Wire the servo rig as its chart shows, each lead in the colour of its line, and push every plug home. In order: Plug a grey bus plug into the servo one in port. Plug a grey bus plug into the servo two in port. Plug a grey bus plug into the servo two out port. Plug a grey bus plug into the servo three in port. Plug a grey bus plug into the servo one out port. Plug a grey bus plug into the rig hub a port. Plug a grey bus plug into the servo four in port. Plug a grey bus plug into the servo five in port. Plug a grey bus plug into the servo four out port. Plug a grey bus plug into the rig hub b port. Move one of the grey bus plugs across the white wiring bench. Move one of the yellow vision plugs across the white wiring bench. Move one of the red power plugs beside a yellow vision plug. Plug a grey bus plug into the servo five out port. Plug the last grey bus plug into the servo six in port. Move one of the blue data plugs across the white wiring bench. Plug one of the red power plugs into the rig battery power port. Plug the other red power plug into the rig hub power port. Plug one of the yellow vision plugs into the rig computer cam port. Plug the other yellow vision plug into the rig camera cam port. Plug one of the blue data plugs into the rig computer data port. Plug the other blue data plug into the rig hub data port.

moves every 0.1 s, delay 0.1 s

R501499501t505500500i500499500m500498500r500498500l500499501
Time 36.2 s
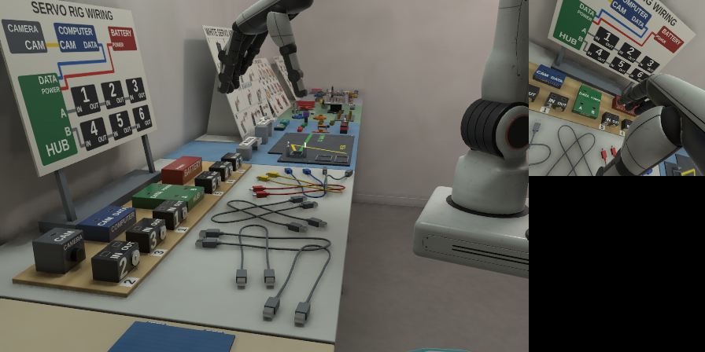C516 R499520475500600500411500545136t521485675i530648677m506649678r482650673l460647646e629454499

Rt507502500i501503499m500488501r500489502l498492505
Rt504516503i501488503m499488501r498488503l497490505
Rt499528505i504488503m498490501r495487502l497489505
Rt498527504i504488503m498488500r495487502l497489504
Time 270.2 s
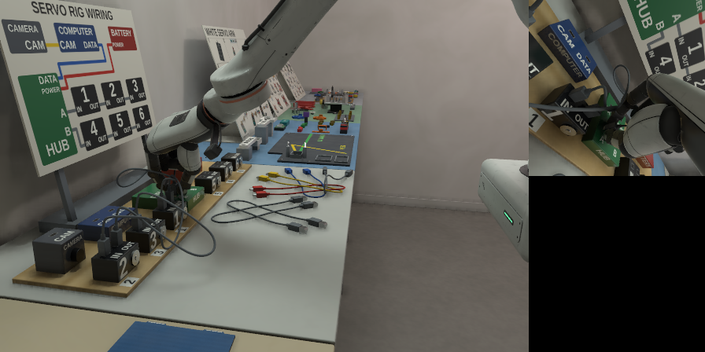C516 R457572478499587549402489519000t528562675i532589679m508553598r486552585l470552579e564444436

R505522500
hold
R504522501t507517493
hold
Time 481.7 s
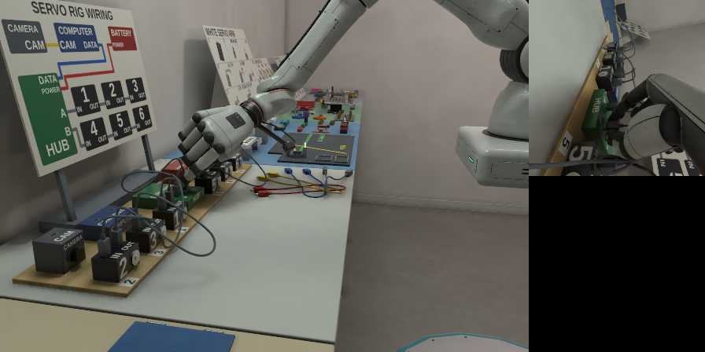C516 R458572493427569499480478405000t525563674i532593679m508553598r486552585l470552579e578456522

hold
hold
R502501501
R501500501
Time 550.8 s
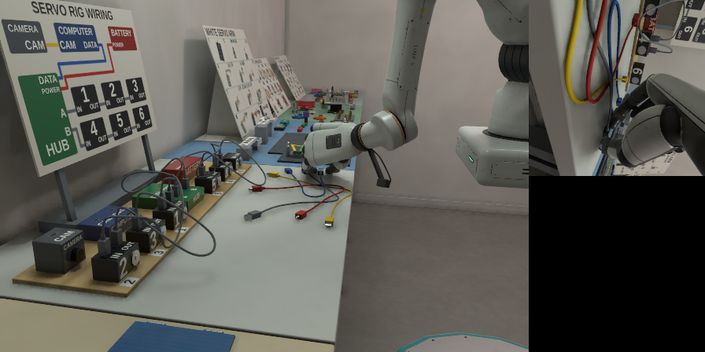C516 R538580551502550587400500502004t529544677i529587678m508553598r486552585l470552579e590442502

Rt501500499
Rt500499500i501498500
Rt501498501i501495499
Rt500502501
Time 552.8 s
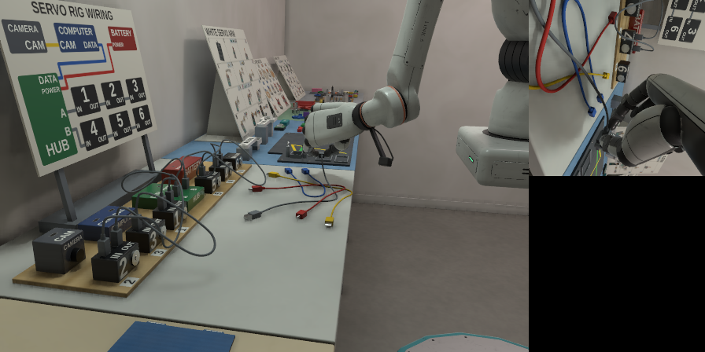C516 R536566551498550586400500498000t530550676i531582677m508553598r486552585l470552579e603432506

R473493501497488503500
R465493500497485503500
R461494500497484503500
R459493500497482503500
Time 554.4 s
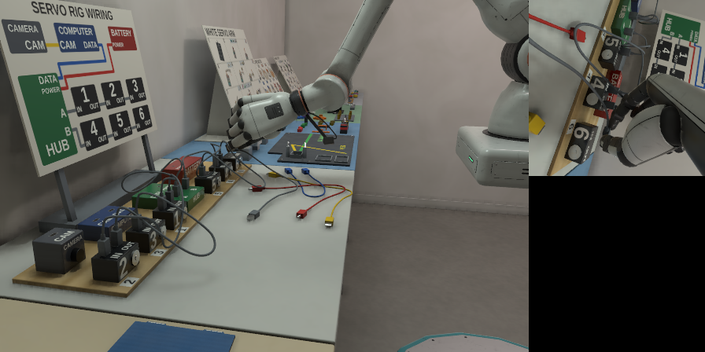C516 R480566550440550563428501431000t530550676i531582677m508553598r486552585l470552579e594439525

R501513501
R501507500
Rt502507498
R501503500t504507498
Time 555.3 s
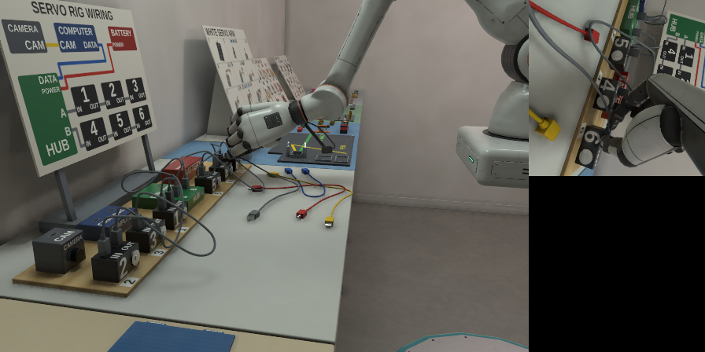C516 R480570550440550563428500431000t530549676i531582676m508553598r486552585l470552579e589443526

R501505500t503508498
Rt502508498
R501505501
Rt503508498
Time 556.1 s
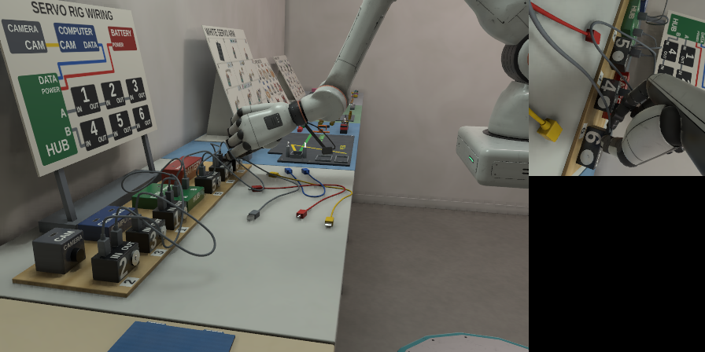C516 R480570550440550563428501431000t530549677i531582676m508553598r486552585l470552579e589443526

hold
hold
R501504501t503508498
R501506501499500500500
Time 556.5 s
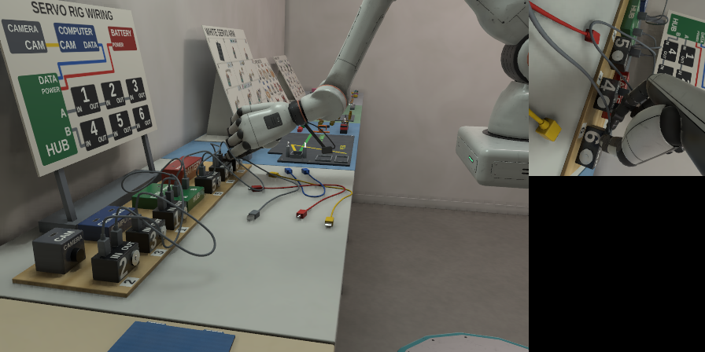C516 R480570550440549563428501431000t531549677i531582676m508553598r486552585l470552579e589443526

R501506501t503508498
hold
R501506502499499500500
Rt505508498
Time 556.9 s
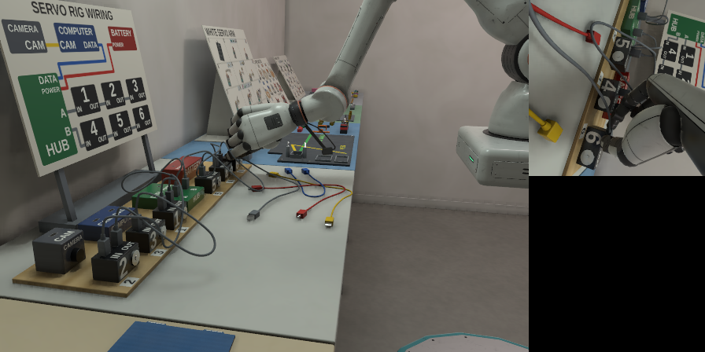C516 R480571549440550563428500431000t529549677i531582676m508553598r486552585l470552579e589443526

R500505502t506508498
R500500501500500500500t507507498
Rt508507498
hold
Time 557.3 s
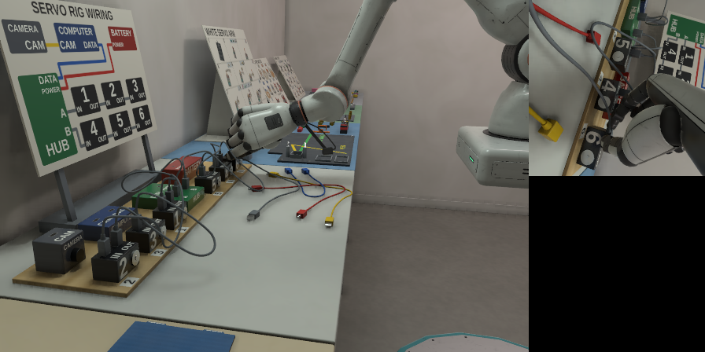C516 R480570550440549563428500431000t530549677i531582676m508553598r486552585l470552579e589443526

Rt505508498
Rt503508498
hold
R501505501499500500500t501508497
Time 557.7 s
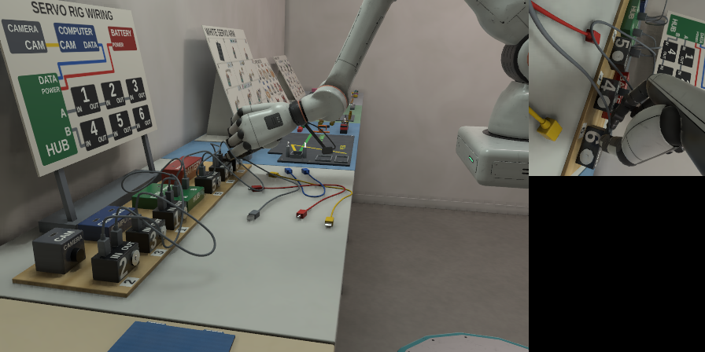C516 R480570550440549563428500431000t531549677i531582676m508553598r486552585l470552579e589443526

R500506501
R500506501
hold
Rt504508498
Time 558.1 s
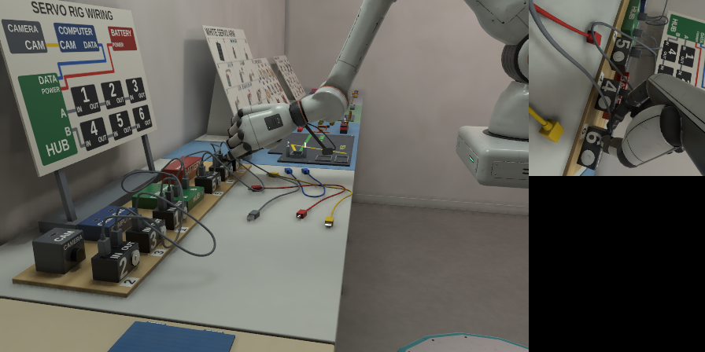C516 R480571550440550563428500431000t528549676i531582676m508553598r486552585l470552579e589443526

Rt506508498
R500504502t507508498
Rt508508498
R500500500500500500500t508508498
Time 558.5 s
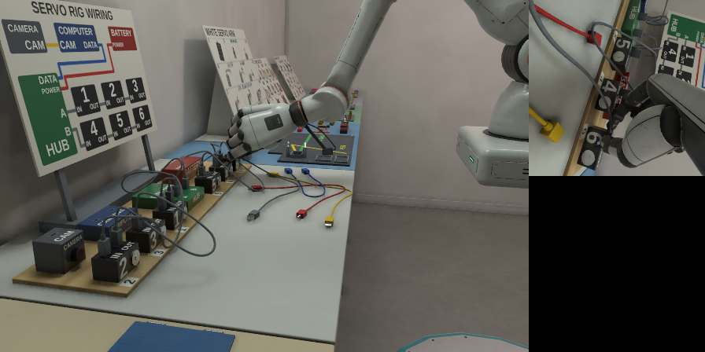C516 R480571550440550563428500431000t529549676i531582676m508553598r486552585l470552579e589443526

Rt509508498
Rt506508498
Rt504508498
Rt502508498
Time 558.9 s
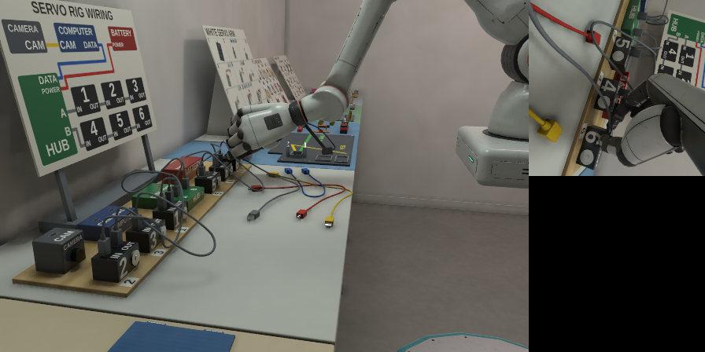C516 R480570550440549563428500431000t532549677i531582676m508553598r486552585l470552579e589443526

R501503501t501508498
R500505502t499509498
R500505502499499500500
R500505502
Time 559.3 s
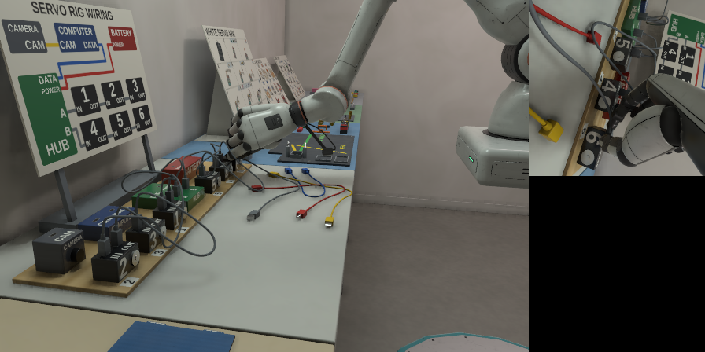C516 R480571549440549563428500431000t530549677i531582676m508553598r486552585l470552579e589443526

hold
Rt503508497
Rt504508497
R500500501500500500500t505508498
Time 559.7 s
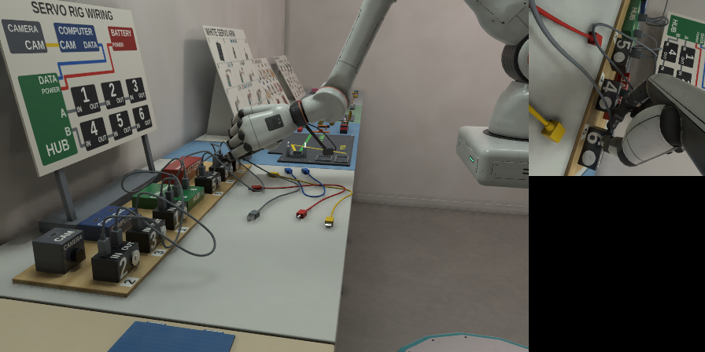C516 R480571549440550562428500431000t529549676i531582676m508553598r486552585l470552579e589443527

hold
Rt505508498
hold
hold
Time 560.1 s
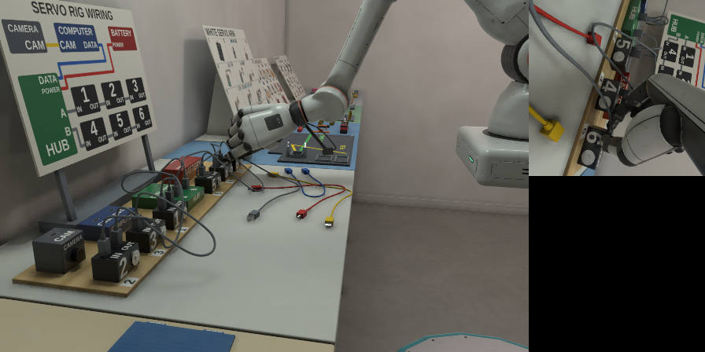C516 R480571550440550563428500431000t530550676i531582677m508553598r486552585l470552579e589443526

hold
R500503501t503508498
R499504502499500500500
R499504502
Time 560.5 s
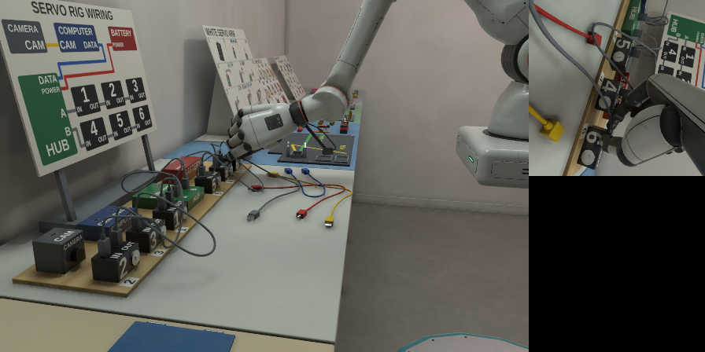C516 R480571549440550563428500431000t530550677i531582677m508553598r486552585l470552579e589443526

hold
hold
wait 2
R500500501500500500500t504508497
Rt505508497
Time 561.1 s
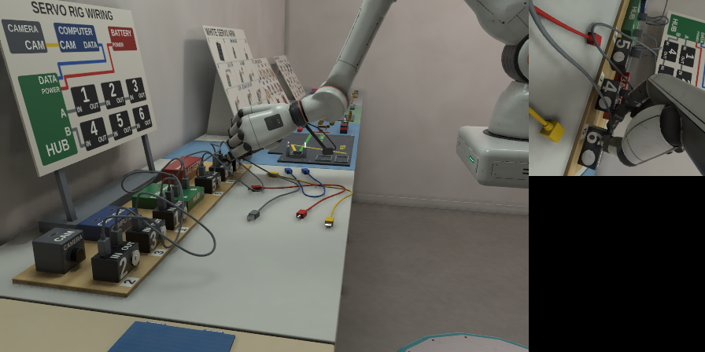C516 R480571549440550563428500431000t529550677i531582677m508553598r486552585l470552579e589443526

hold
Rt503508498
Rt502508498
hold
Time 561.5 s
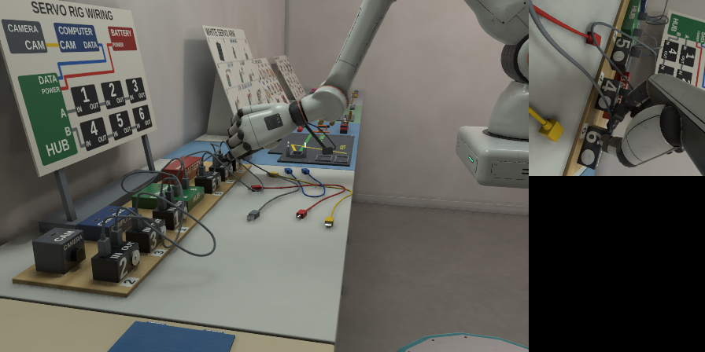C516 R480571550440550563428500431000t531549676i531582677m508553598r486552585l470552579e589443526

R500503501t501508498
R500504501
hold
R499503501499499500500
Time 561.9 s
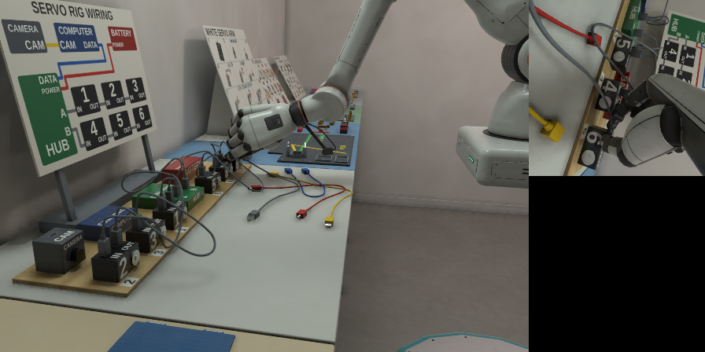C516 R480571549440550563428500431000t529549676i531582677m508553598r486552585l470552579e589443526

hold
Rt503509498
R499503502t504509498
hold
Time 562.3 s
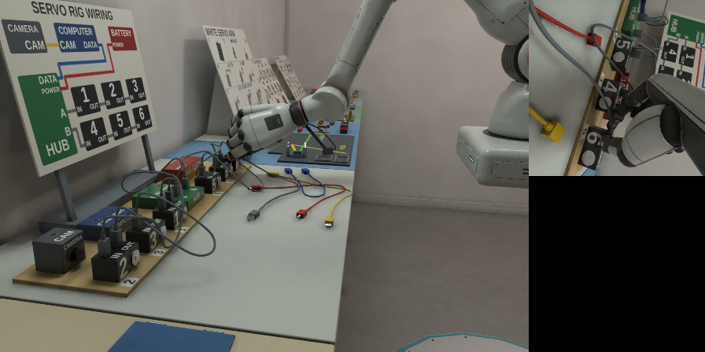C516 R480571549440550562428500431000t529549676i531582676m508553598r486552585l470552579e589443526

R500500500500500500500
Rt505508497
hold
Rt504508497
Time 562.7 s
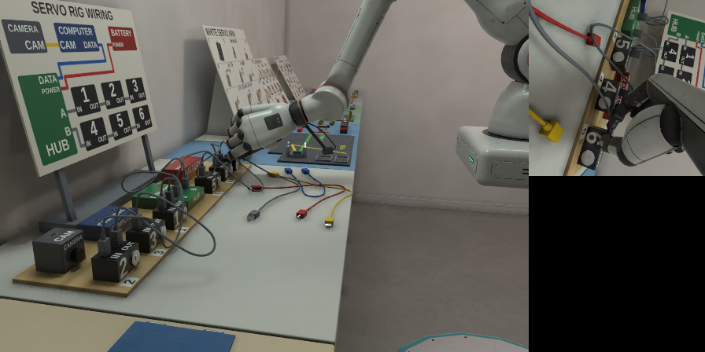C516 R480571549440550563428500431000t530549676i531582677m508553598r486552585l470552579e589443526

Rt503508498
R501501501t502509498
R500503502
R499504502t501508498
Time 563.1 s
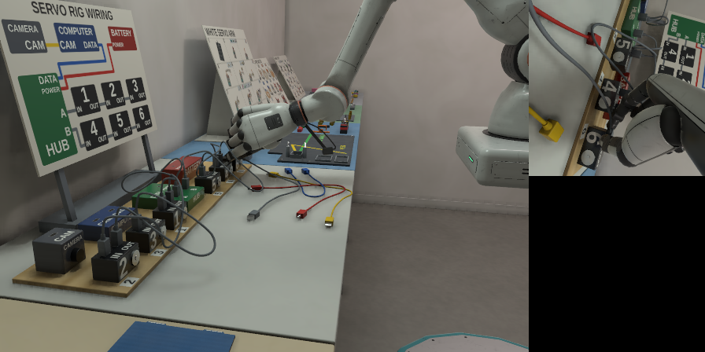C516 R480571549440550563428500431000t530550676i531582677m508553598r486552585l470552579e589443526

hold
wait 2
Rt503508498
hold
R500500501500500500500
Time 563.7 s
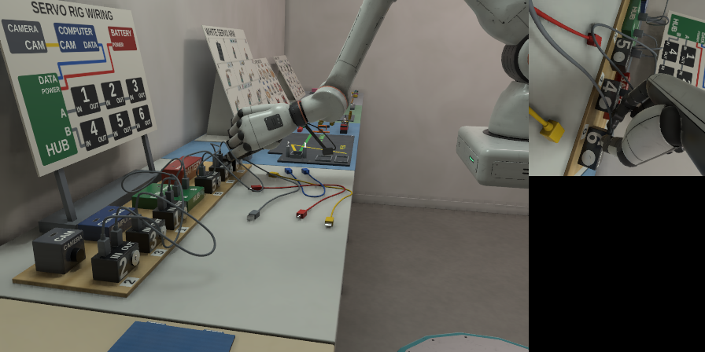C516 R480571549440550563428500431000t530549676i531582677m508553598r486552585l470552579e589443526

hold
hold
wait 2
R500502501
R499503502
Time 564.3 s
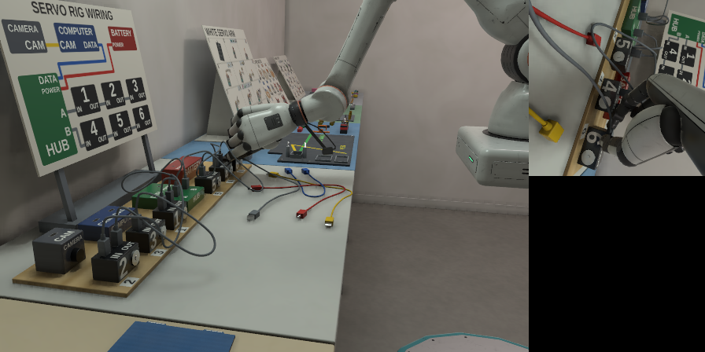C516 R480571549441550563428501431000t530550676i531582677m508553598r486552585l470552579e589443526

hold
R499503502t502508498
R499503502499499501500
hold
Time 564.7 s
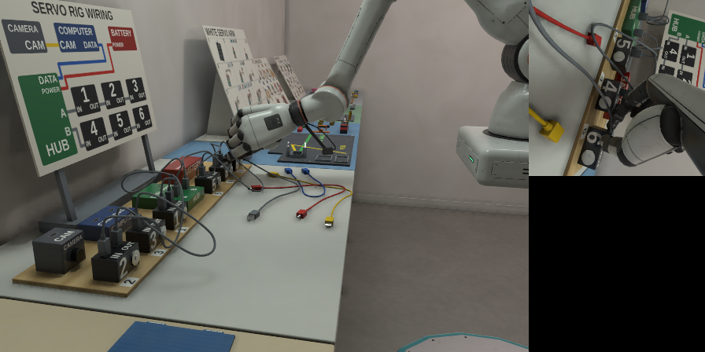C516 R480571549440550563428500431000t530549676i531582677m508553598r486552585l470552579e589443526

hold
R500500500500500500500
hold
hold
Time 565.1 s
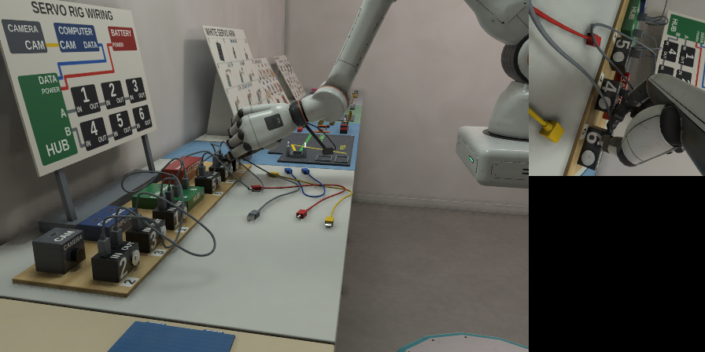C516 R480571549440550563428500431000t530549677i531582677m508553598r486552585l470552579e589443526

R501500501
hold
Rt494502500i499495500
Rt494522493i499489496
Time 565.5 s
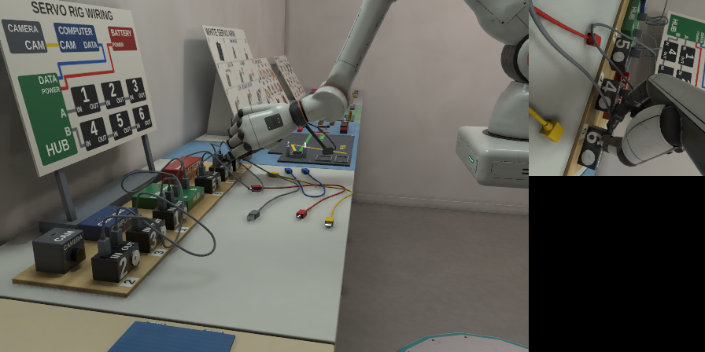C516 R480571549440550563428500431000t529549677i531582677m508553598r486552585l470552579e589443526

Rt493523493
Rt498523492
Rt502519494
Rt508515495i498487495
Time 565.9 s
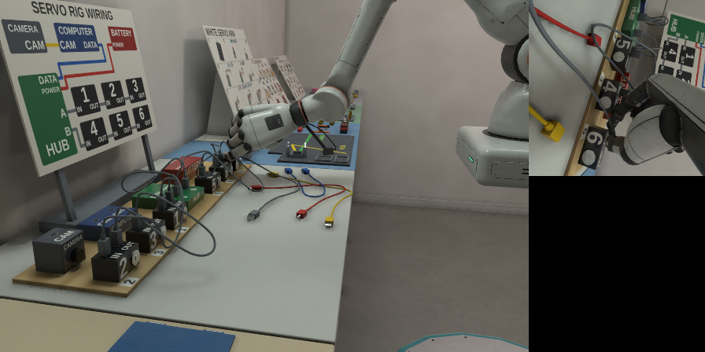C516 R480571550440550563428500431000t520555675i532584677m508553598r486552585l470552579e589443526

Rt513512496i498487495
Rt515512496
Rt515512496
Rt514512496
